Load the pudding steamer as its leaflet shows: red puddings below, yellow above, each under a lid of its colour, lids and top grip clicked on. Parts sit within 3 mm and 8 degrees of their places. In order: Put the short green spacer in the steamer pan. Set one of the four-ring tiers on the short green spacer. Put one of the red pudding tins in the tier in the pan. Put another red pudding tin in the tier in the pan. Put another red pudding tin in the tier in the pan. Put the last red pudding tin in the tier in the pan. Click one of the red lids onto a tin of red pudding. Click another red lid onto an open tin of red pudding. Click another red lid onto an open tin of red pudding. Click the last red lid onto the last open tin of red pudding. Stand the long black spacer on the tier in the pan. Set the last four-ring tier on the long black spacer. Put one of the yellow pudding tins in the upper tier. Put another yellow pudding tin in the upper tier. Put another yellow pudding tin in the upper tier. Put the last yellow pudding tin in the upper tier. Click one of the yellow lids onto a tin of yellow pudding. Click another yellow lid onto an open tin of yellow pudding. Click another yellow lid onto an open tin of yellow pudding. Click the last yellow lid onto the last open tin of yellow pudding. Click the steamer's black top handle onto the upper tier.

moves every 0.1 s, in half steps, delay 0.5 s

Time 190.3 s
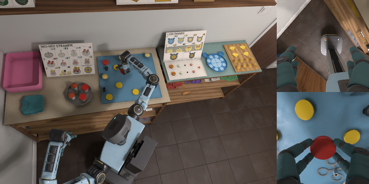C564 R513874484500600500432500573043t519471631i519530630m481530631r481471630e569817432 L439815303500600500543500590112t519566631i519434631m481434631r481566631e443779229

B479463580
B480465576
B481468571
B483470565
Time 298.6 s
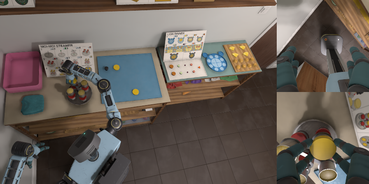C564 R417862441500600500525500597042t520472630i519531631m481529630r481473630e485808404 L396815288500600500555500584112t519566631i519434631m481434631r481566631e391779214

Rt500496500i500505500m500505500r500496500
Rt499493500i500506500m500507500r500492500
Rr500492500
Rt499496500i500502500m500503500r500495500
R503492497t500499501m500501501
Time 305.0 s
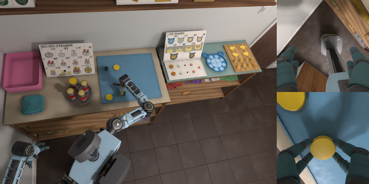C564 R513890437501600500505500600044t519470631i519530631m481530631r481470631e561829380 L396815288500600500555500584112t519566631i519434631m481434631r481566631e391779214

R388386479500474503500t499505499i500492498m500493498
R395378481498476501500m500493499r500506499
R396376483498476501500
R395380481500476500500
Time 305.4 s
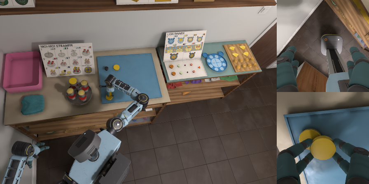C564 R487887433501600500484500599043t519471631i519530631m481529631r481471631e549823393 L396815288500600500555500584112t519566631i519434631m481434631r481566631e391779214

R390386481500476500500m500492499e402430530
R378402477500472500500
R367418476501470502500
R357436474501466502500
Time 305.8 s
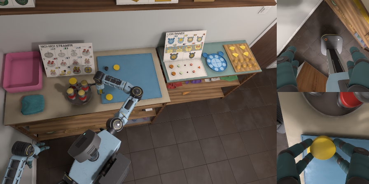C564 R468868429501600500469500595043t519471631i519530631m481530631r481471631e537815402 L396815288500600500555500584112t519566631i519434631m481434631r481566631e391779214

R355446473501466502500
R370456476500470503500
R397464480500476503500
R437478488
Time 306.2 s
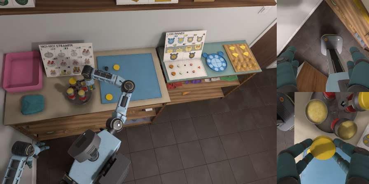C564 R448850426501600500455501589043t519471631i519530631m481530631r481471631e518803406 L396815288500600500555500584112t519566631i519434631m481434631r481566631e391779214

hold
hold
hold
hold
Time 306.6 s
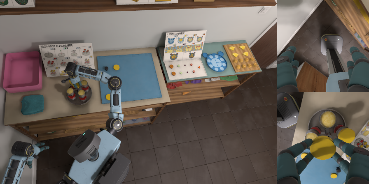C564 R424841422501600500439501579043t519471631i519530631m481530631r481471631e495795404 L396815288500600500555500584112t519566631i519434631m481434631r481566631e391779214

hold
hold
hold
hold
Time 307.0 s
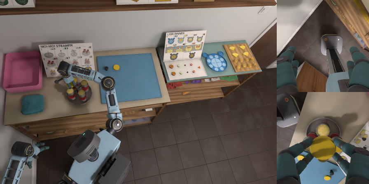C564 R418839421500600500435500576043t519471631i519530631m481530631r481471631e492795403 L396815288500600500555500584112t519566631i519434631m481434631r481566631e391779214

R503498500
hold
hold
hold
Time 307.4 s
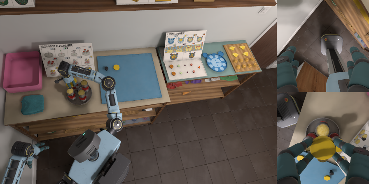C564 R418839421500600500436500576043t519471631i519530631m481530631r481471631e492795404 L396815288500600500555500584112t519566631i519434631m481434631r481566631e391779214

R491532489t500507499i500489498m500489498r500509498e492504499
R485562482t500513497i500480495m500480495r500518495e488512502
R482574479t500517495i500474492m500475492r500524492
R486562483i500475492r500524493
R494554490t500516496m500477493r500522494
R499552493t499514497i500477493m500478493r500521494
R500546497r500520494
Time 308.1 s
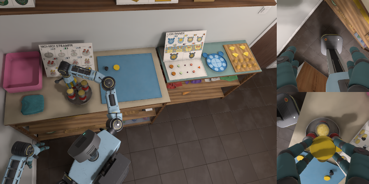C564 R417841421500600500436500576043t519471631i519530631m481529631r481471631e491796404 L396815288500600500555500584112t519566631i519434631m481434631r481566631e391779214

R502536499t499513497i500478494m500479494
R502520499r500519495
R503508497500498500500i500479494m500480494
hold
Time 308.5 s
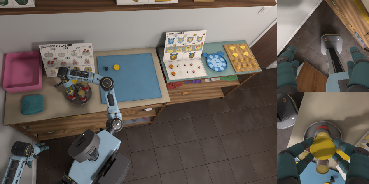C564 R415853418500600500436500576041t520472630i519529631m481528631r481472630e490799404 L396815288500600500555500584112t519566631i519434631m481434631r481566631e391779214

hold
hold
R502500499
R502504499
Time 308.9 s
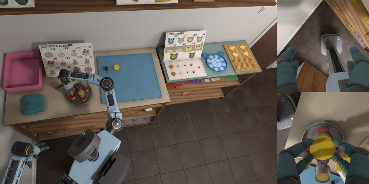C564 R415859418500600500436500576041t519472630i519529631m481528631r481472630e490801405 L396815288500600500555500584112t519566631i519434631m481434631r481566631e391779214

R502508499
R502512499
R502514499
R502514499
R502514499
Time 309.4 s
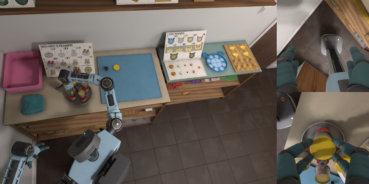C564 R415859418500600500435500576041t519472630i519529631m481528631r481472631e490801405 L396815288500600500555500584112t519566631i519434631m481434631r481566631e391779214

R502514499
hold
hold
hold
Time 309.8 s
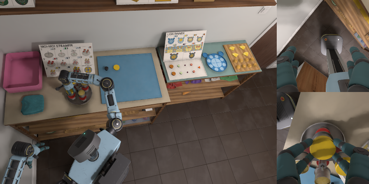C564 R415861418500600500435500576041t519472630i519529631m481528631r481472631e490802405 L396815288500600500555500584112t519566631i519434631m481434631r481566631e391779214

R503514500
R503520500i500478493m500479494
R503524500
R503524500
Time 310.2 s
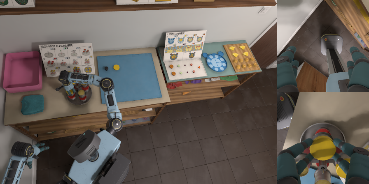C564 R415862418500600500435500576041t519472630i519529631m481528631r481472630e490802405 L396815288500600500555500584112t519566631i519434631m481434631r481566631e391779214

R503524500t499514497i500478494m500478494r500521494
hold
R503514500
R503504500
R503500500
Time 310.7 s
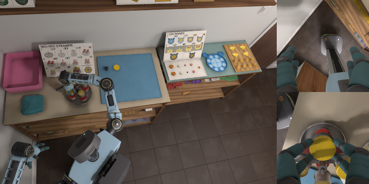C564 R414863418500600500435500576041t519472630i519529630m481528630r481472630e490803405 L396815288500600500555500584112t519566631i519434631m481434631r481566631e391779214

R503496500500500500500e499492498
R503494500
R503494500
R502494499
R502496499
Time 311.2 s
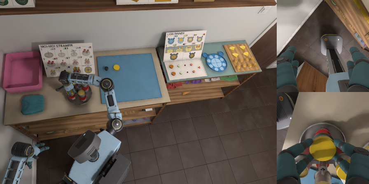C564 R414863418500600500435500576041t519472630i519529630m481528630r481472630e490803405 L396815288500600500555500584112t519566631i519434631m481434631r481566631e391779214

hold
hold
Rt500510498i500484496m500484496r500516496
Rt500503499i500494499m500494499r500505499
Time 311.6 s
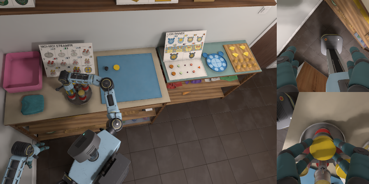C564 R414862418500600500435500576041t519472630i519529630m481528631r481472630e490802405 L396815288500600500555500584112t519566631i519434631m481434631r481566631e391779214

Rt500499500i500501500m500501500r500499500
Rt500497500i500503500m500503500r500497500
Rt500495500i500505500m500505500r500495500
Rt499493500i500507500m500508500r500493500
Rr500493500
Ri500503500m500504500r500496500
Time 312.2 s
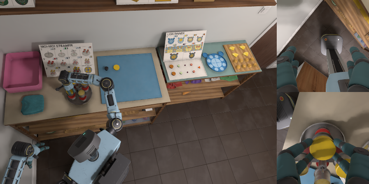C564 R414862418500600500435500576044t519470630i519530631m481529631r481471631e490802405 L396815288500600500555500584112t519566631i519434631m481434631r481566631e391779214

R504494499
R510472499500498500500t500500501
R524446501500494500500
R561438504500484500500
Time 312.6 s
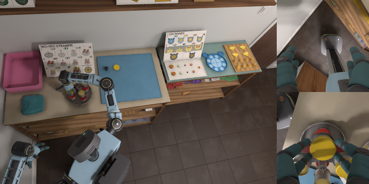C564 R414862418500600500435500576056t519464630i519536631m481536631r481465631e490802405 L396815288500600500555500584112t519566631i519434631m481434631r481566631e391779214

R599448506500472500500
R628472510500462500500i500500501
R642494511499458498500
R645510511497458497500
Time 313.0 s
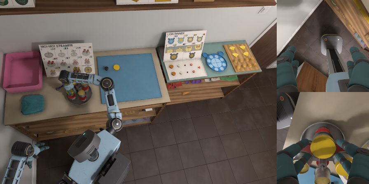C564 R416858419500600500434500575058t518463631i519537631m481537631r481463631e491801405 L396815288500600500555500584112t519566631i519434631m481434631r481566631e391779214

R644522509497458497500
R638538509499460498500
R636556509500462497500
R631568507500462497500
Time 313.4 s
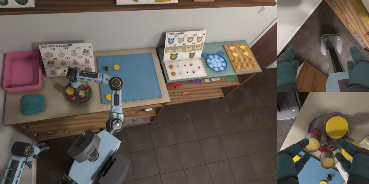C564 R435852420499600501421498561058t519463631i519537631m481537631r481463631e511802407 L396815288500600500555500584112t519566631i519434631m481434631r481566631e391779214

R627576508499464496500
R624578508497464497500e593562437
R621578508499464498500e585560431
R606568505499468498500e566556436
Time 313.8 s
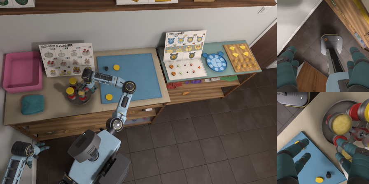C564 R458858422499600501409498540058t519463631i519537631m481537631r481463631e533812403 L396815288500600500555500584112t519566631i519434631m481434631r481566631e391779214

R588554502500474497500e551536446
R555534500
hold
hold
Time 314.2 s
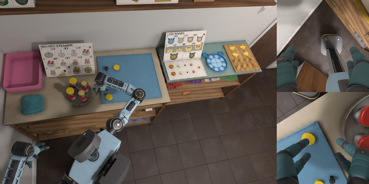C564 R480871424499600500402499520058t519463631i519537631m481537631r481463631e550823393 L396815288500600500555500584112t519566631i519434631m481434631r481566631e391779214

hold
hold
R502526499
R501552502
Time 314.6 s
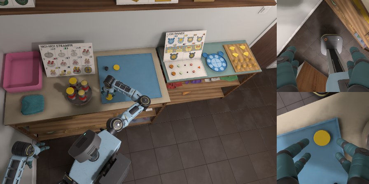C564 R491878425500600500400500508058t519463631i519537631m481537631r481463631e557828386 L396815288500600500555500584112t519566631i519434631m481434631r481566631e391780214

R501570502500498500500
R502568499e498500501
R502558499e500502500
R500546497501500502500e500502500
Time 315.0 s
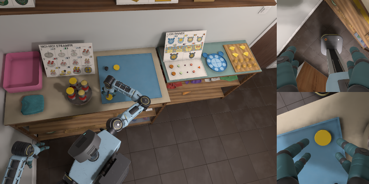C564 R491879425500600500400500508058t519463631i519537631m481537631r481463631e557827386 L396815288500600500555500584112t519566631i519434631m481434631r481566631e391779214

R500532497e497502503
R500520497
R502510499
hold
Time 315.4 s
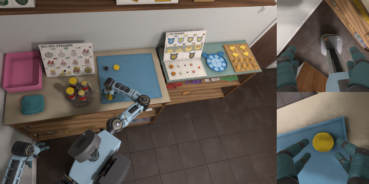C564 R491891426500600500400501508058t519463631i519537631m481537631r481463631e556827386 L396815288500600500555500584112t519566631i519434631m481434631r481566631e391779214

hold
hold
Rt500505500i500495500m500495501r500505501
hold
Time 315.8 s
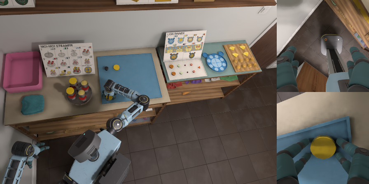C564 R491896426500600500400500508058t519463631i519537631m481537631r481463631e556827387 L396815288500600500555500584112t519566631i519434631m481434631r481566631e391779214

Rt500505500m500495500r500505500
R500500497t500505500i500495500m500495500r500505500
Rt500506498i500491498m500490498r500509498
Rt500518495i500472492m500473492r500527492
R490488498500496500500t500527490i500459483m500460483r500539483
